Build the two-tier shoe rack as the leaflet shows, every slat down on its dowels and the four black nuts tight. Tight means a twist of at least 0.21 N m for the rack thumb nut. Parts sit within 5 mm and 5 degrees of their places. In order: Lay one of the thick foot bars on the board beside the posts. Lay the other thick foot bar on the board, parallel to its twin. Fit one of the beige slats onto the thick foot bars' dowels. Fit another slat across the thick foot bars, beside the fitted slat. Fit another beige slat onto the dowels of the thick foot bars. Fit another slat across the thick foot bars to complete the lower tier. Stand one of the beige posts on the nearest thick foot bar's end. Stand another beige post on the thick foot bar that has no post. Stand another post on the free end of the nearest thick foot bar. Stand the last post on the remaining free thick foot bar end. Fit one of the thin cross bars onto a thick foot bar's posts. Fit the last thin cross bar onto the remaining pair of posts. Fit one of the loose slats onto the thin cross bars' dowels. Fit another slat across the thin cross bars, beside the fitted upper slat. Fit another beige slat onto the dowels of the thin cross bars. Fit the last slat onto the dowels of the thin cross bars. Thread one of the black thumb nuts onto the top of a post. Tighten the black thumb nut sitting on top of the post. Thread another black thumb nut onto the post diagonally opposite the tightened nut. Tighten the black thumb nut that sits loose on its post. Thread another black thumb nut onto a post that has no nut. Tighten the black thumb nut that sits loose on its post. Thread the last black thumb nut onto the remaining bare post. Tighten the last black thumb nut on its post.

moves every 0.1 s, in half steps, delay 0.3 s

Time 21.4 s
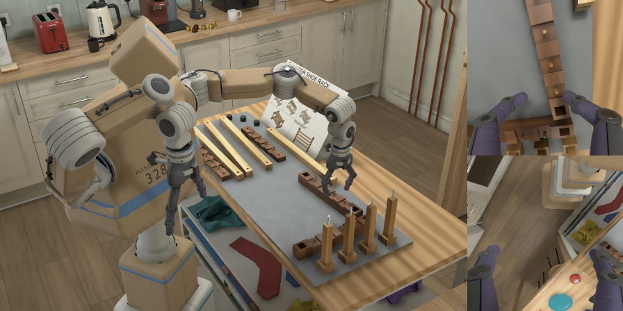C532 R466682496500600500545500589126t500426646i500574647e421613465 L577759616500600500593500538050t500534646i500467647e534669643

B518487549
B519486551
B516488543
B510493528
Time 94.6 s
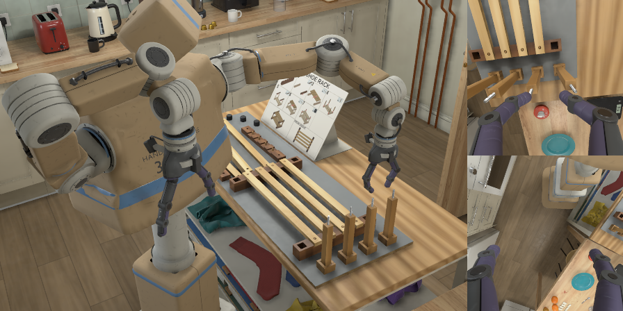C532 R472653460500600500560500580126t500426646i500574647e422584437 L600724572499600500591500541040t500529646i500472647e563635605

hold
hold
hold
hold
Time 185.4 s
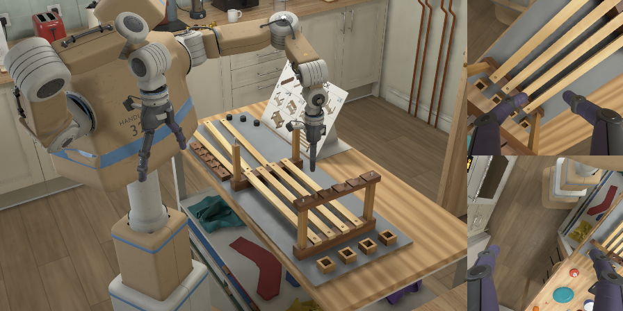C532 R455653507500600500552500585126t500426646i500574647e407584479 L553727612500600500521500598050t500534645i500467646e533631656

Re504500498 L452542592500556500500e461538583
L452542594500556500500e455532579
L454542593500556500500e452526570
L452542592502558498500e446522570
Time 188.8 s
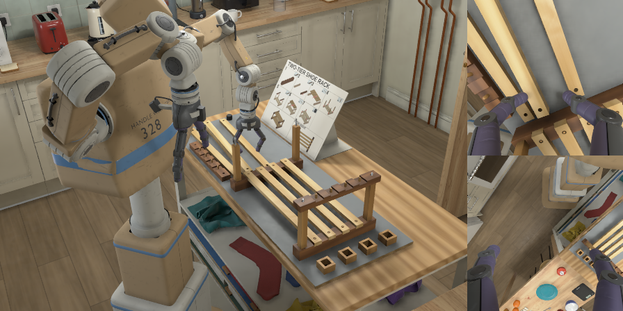C532 R473653507500600500534500594126t500426646i500574647e433584470 L501761693500600500600500509050t500534645i500467646e478644710

B517487570
B514488561
B512490552
B509492541
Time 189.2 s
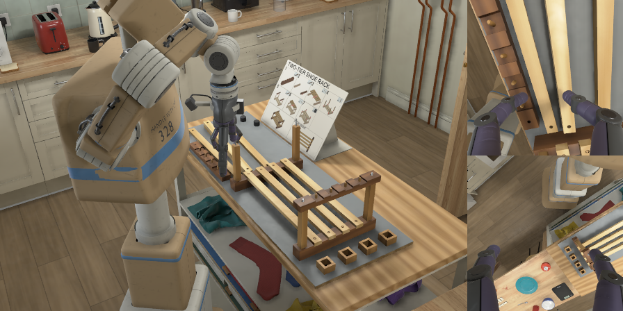C532 R494653512500600500512500599126t500426646i500574647e463584467 L479761699500600500595500531050t500534645i500467646e453644711

B506495527
B503497513
hold
hold
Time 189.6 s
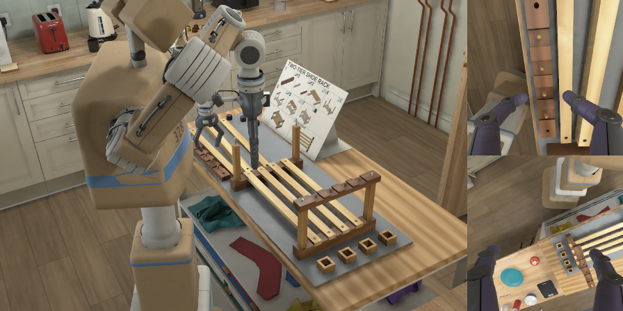C532 R507653518500600500496500600126t500426646i500574647e483584468 L463761701500600500589500545050t500534645i500467646e435643708

hold
hold
L503514497t500498500i500502500
L506530499t500494499i500510498
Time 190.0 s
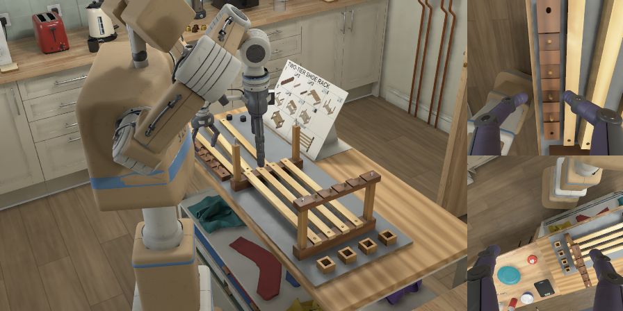C532 R508653519500600500494500600126t500426646i500574647e486584469 L461761701500600500588500548050t500534645i500467646e432643707

L506542499t500498500i500502500
L504542498t500491499i500514497e536528494
L500536497t500502501i500496501
L497526497i500496501
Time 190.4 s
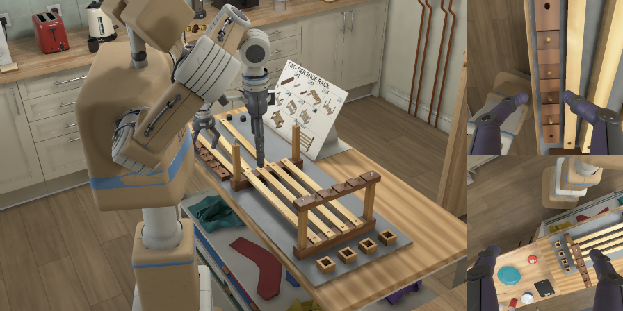C532 R508653519500600500494500600126t500426646i500574647e486584469 L462765701500600500588500547045t500532645i500469646e437645707

L500512497
hold
L497498497
L495496496
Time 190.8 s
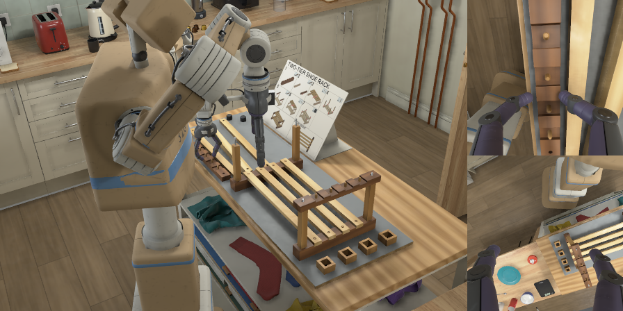C532 R508653519500600500494500600126t500426646i500574647e486584469 L463773701500600500588500547040t500530646i500473646e443650706

L493496496
L491496495
Lt500499500
hold
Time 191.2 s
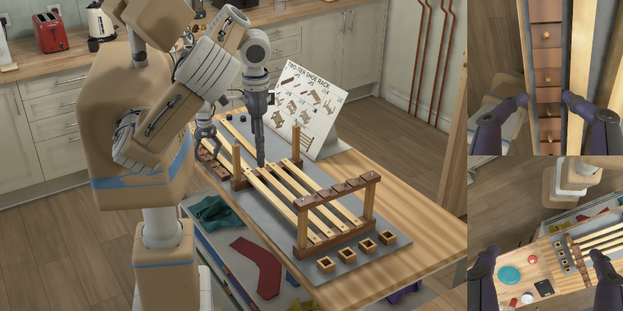C532 R508653519500600500494500600126t500426646i500574647e486584469 L462774701500600500588500547046t500532646i500470647e443651706

L498502499
L500506497
L500506497t500498500
L498504499
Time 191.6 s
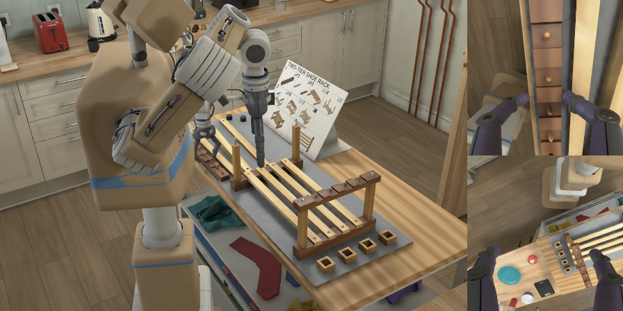C532 R508653519500600500494500600126t500426646i500574647e486584469 L461774700500600500588500547046t500532646i500470647e443650706

L498502499
hold
hold
hold
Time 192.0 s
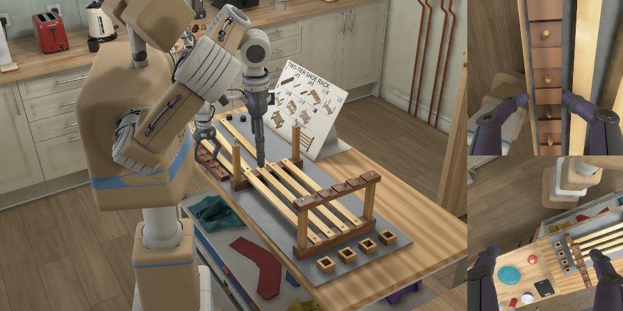C532 R508653519500600500494500600126t500426646i500574647e486584469 L462775700500600500588500547045t500532646i500470647e444652706

Li500505500
hold
Li500505500
Lt500499500i500505500
Lt500499500i500505500
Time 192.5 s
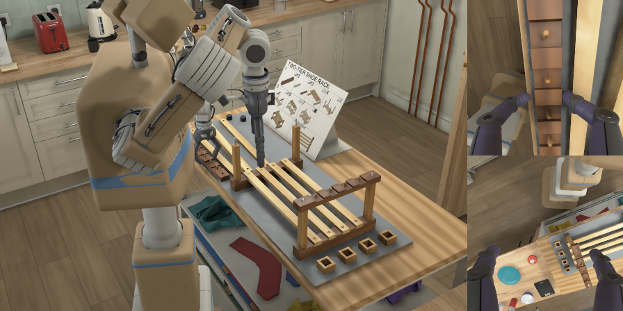C532 R508653519500600500494500600126t500426646i500574647e486584469 L462776700500600500588500547043t500531646i500471647e444652706

Lt500500499i500505500
Lt500500499i500505500
Li500505500
Lt500494499i500508497
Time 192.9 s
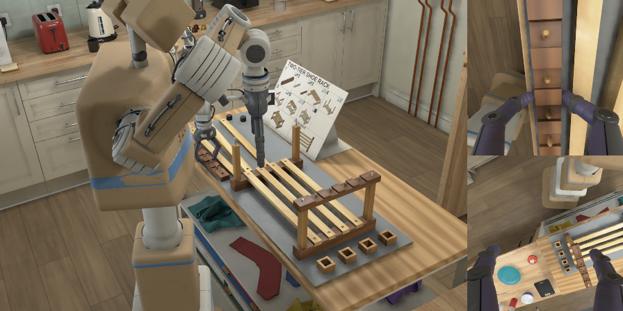C532 R508653519500600500494500600126t500426646i500574647e486584469 L462776700500600500588500547037t500531646i500477647e444652706

Lt500480495i500526488
Lt500468488i500540476
Lt500466485i500543472
L498490499t500466485i500544472
L500476497500498500500
L508456494500492500500
L521438487500482500500
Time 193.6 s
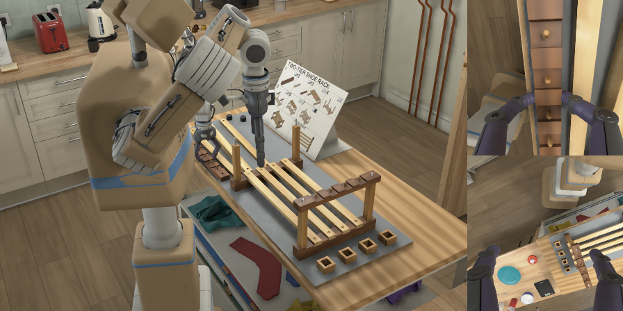C532 R508653519500600500494500600126t500426646i500574647e486584469 L462776700500600500588500547031t500529645i500481646e444652706

L540424476500468500500
L555418468500456500500
L565416463500450500500
L569414464502448501500
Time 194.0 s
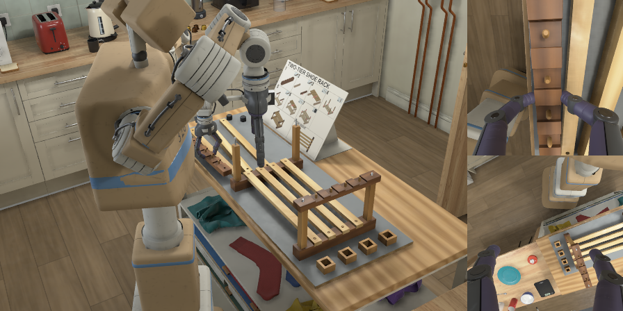C532 R508653519500600500494500600126t500426646i500574647e486584469 L464768699500600500585500553031t500528645i500481646e440648707

L570414462499446502500
L569414461499446502500
L570414459500446500500
L569416461502448501500
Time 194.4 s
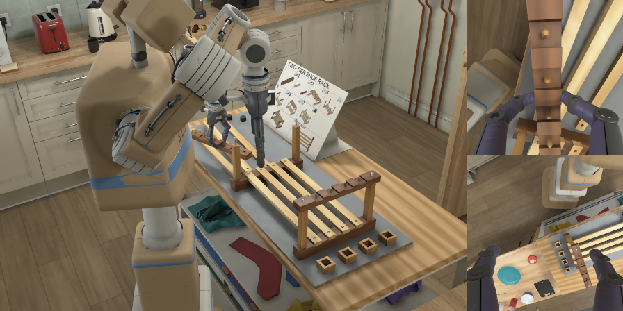C532 R508653519500600500494500600126t500426646i500574647e486584469 L477751693501600500563499578031t500528645i500481646e439644707

L567416460499448502500
L570414459499446502500e572474485
Re503500503 L571426458499446502500e580462475
L575442456500442500500e584454468
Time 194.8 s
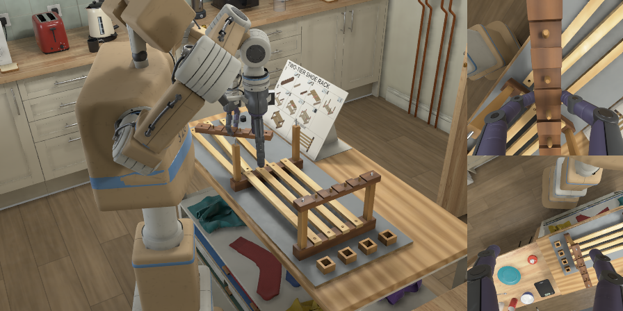C532 R508653519500600500494500600126t500426646i500574647e486584469 L492734685501600500529500596030t500528645i500481646e448642706

L571466458502444501500e583460462
L570484459500446500500e577462457
L559498466500454500500e566472458
L540506476501466498500e545482467
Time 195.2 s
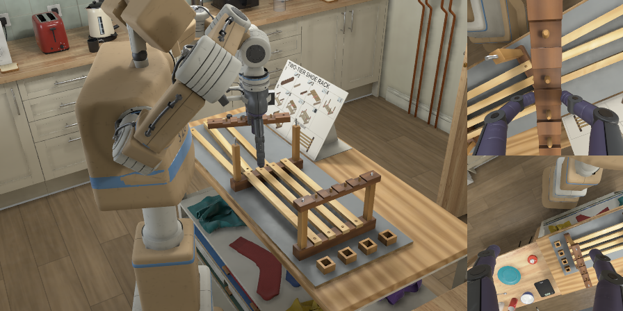C532 R508653519500600500494500600126t500426646i500574647e486584469 L505720678500600500494500600030t500528645i500481646e464635702

L523506485501480498500e528488479
L506500492498492499500
hold
hold
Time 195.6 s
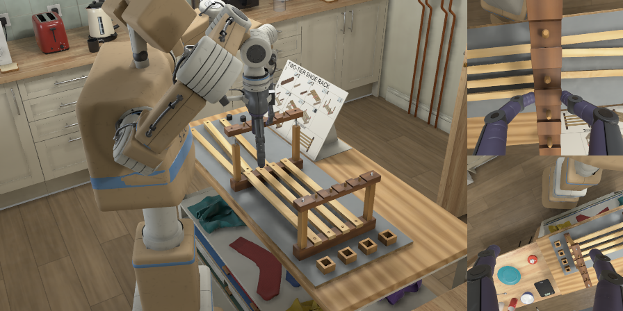C532 R509653519500600500494500600126t500426646i500574647e486584469 L520719670499600500456500590030t500528645i500481646e477629694

hold
hold
hold
L498500499
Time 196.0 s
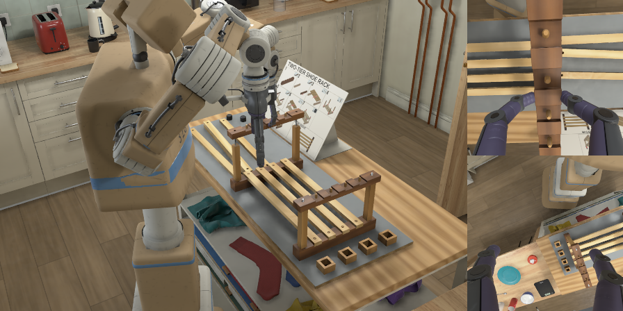C532 R508653519500600500494500600126t500426646i500574647e485584469 L521719670500600499453500588030t500528645i500481646e478628693

L497502500502500501500
L497504500
L497504497500500500500
L497504497
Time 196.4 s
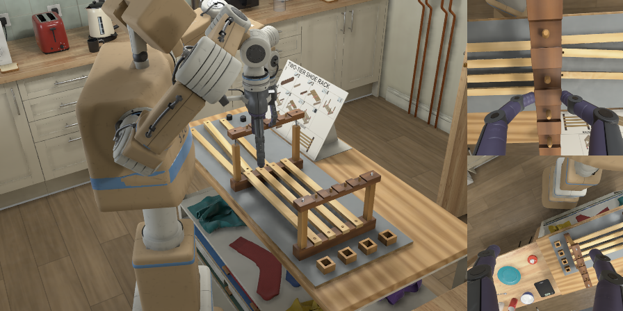C532 R508653519500600500494500600126t500426646i500574647e485584469 L521720670500600499453500588030t500528645i500481646e478629693

L497502497
L498502499
L497504497
L497504497
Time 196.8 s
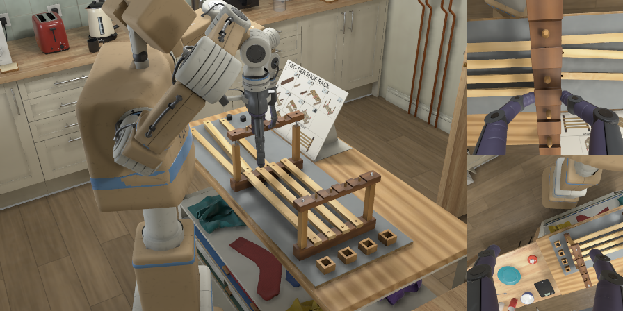C532 R508653519500600500494500600126t500426646i500574647e486584469 L521721670499600500453500588030t500528645i500481646e478629693

L497506497
L497506497
L498506496
L498506496
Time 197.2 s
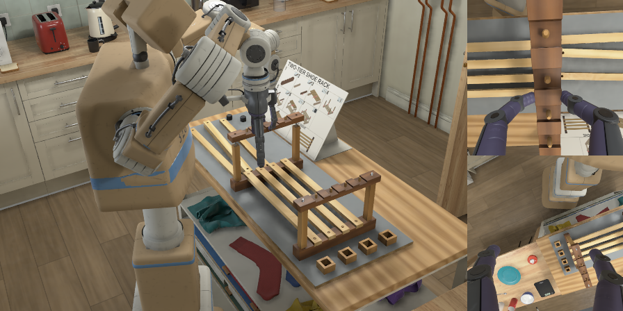C532 R508653519500600500494500600126t500426646i500574647e485584469 L521723670499600500453500588030t500528645i500481646e479630693

L497506497
L497506497
L497506497
L497506497
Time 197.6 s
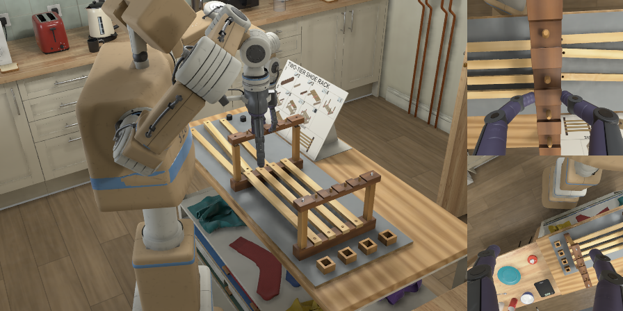C532 R508653519500600500494500600126t500426646i500574647e485584469 L521725670499600500453500588030t500528645i500481646e479631692

L497506497
L497506497
L497506497
hold
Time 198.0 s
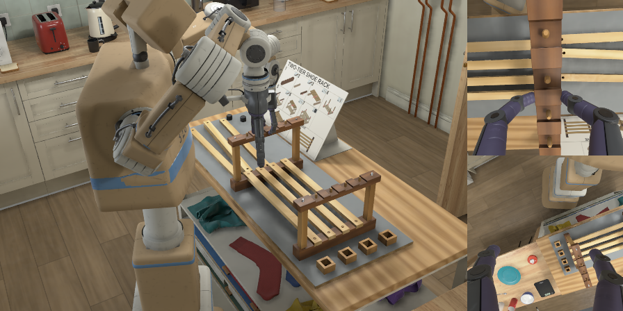C532 R508653519500600500494500600126t500426646i500574647e485584469 L521728670499600500453500588030t500528645i500481646e480633692

hold
hold
L498500499t500475491i500536481
Lt500491498i500514496
Lt500501500i500499500
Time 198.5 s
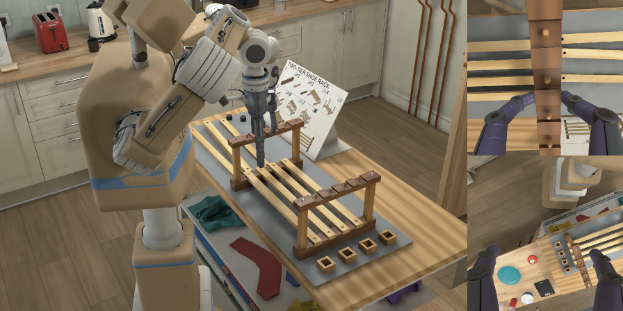C532 R508653519500600500494500600126t500426646i500574647e486584469 L521729670500600500453500588030t500528645i500481646e480633692

Lt500503500i500497500
Lt500504500i500495500
Lt500508500i500487500
hold
Lt500502501i500492500
L497494497t500496501
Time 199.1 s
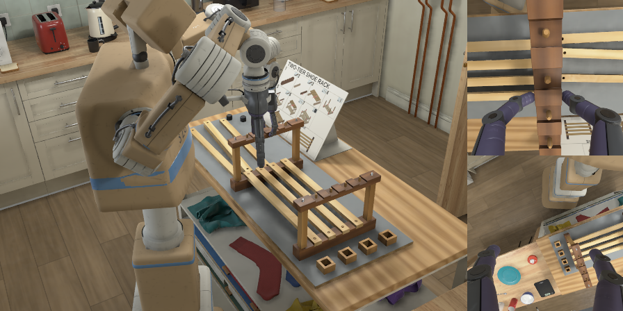C532 R508653519500600500494500600126t500426646i500574647e486584469 L521729670499600500453500588037t500532645i500478646e480634692

L497482497
L494466501500502500500
L487446513500512500500
L473440530500528500500
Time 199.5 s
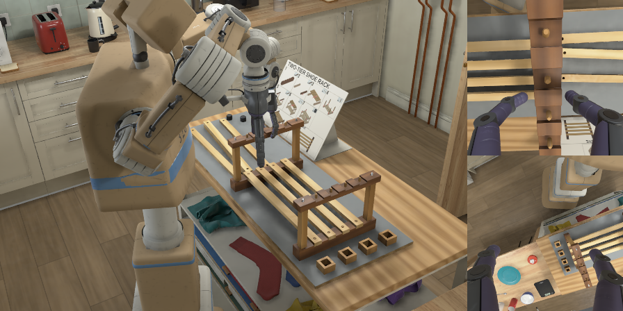C532 R508653519500600500494500600126t500426646i500574647e486584469 L521729670499600500453500588052t500536646i500467646e480633692

L455462554500548500500
L443498572500562500500
L439534580500568500500e439518533
L441556578502568501500
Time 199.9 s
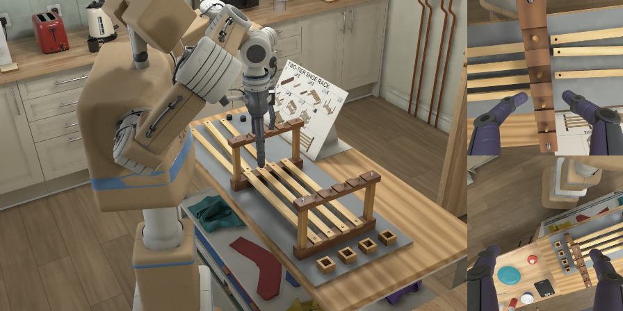C532 R508653519500600500494500600126t500426646i500574647e486584469 L519720673500600500462500592049t500533646i500467646e475629695

L443564572502566501500
L444566571501564498500e451540519
Re502502501 L444566571501562498500e450542516
L440566572501564498500e460538511
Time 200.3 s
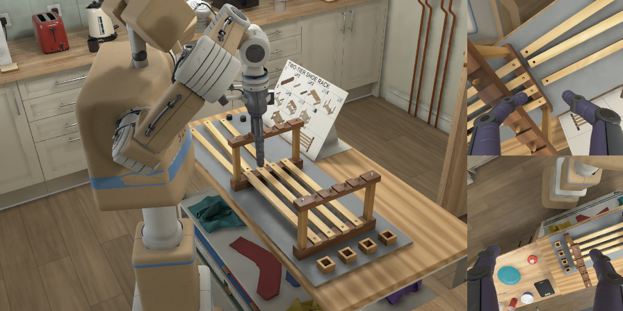C532 R508652519500600500494500600126t500426646i500574647e486584469 L507726689499600499507501600049t500533646i500467646e461632703

L443564572501564498500
L443566572501566498500
L444566571501564498500
L448562566501560498500
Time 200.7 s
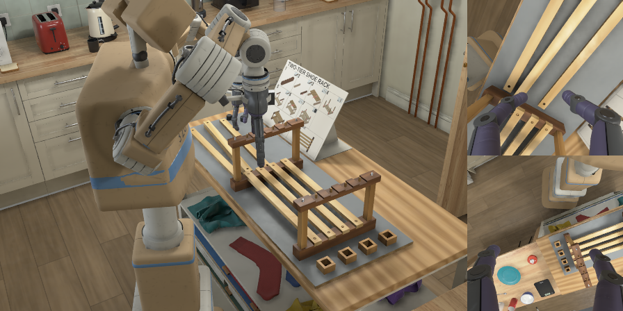C532 R508653519500600500494500600126t500426646i500574647e486584468 L496740704499600499551501586049t500533646i500467646e451640706

L457550555503550497500e500526497
L469532537503536497500e501522498
L480516517501520498500e501514498
hold
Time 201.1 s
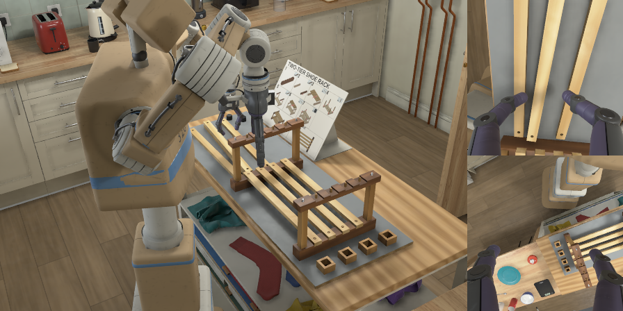C532 R508653519500600500494500600126t500426646i500574647e486584469 L484755720499600499584502555049t500533646i500467646e449645706

hold
L500496497
L498500499t500496500i500505500
L498512499
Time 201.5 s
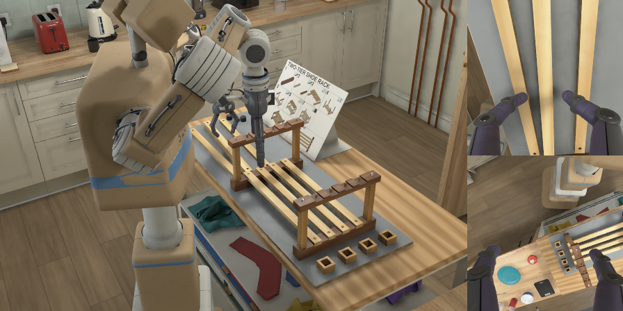C532 R508653519500600500494500600126t500426646i500574647e486584468 L480760725499600500592501540049t500533646i500467646e449648706

L500528497t500496500
L498546496t500492498i500511498
L497556497t500499500i500501500
L497548497
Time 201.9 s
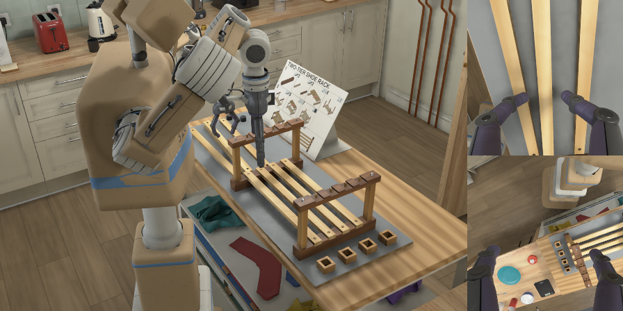C532 R508653519500600500494500600126t500426646i500574647e486584469 L481761725500600500592500540044t500530646i500470646e450649705

L497532497
L498514499
hold
hold
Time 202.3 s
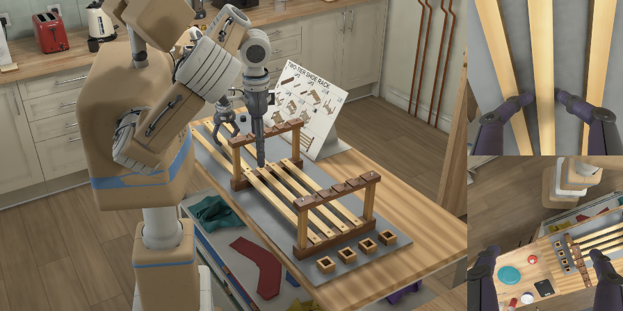C532 R508653519500600500494500600126t500426646i500574647e486584469 L481772725499600499592501540036t500527646i500474646e456656702

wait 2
Lt500495500i500504500
hold
Lt500495500i500504500
Lt500495500i500504500
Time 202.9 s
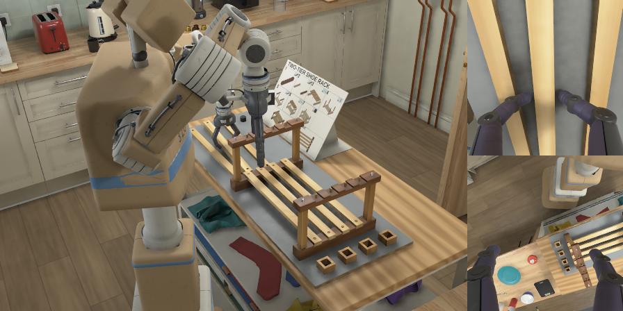C532 R508653519500600500494500600126t500426646i500574647e486584469 L481775726500600500592500540039t500528646i500472646e457658702

Lt500495500i500504500
Lt500495500i500504500
Lt500500499i500504500
Lt500488495i500517494
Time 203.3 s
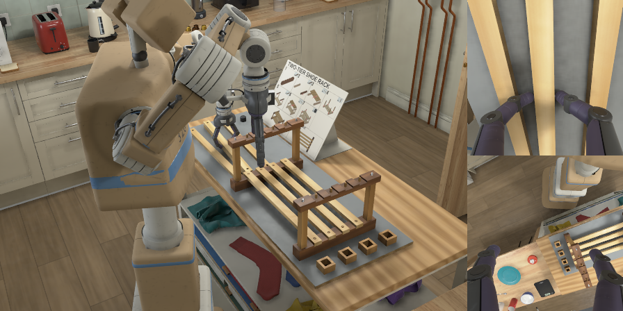C532 R508653519500600500494500600126t500426646i500574647e486584469 L481775726500600500592500540029t500522646i500476646e457658702

Lt500476488i500534483
Lt500467482i500544472
L498494496
L498484496i500544472
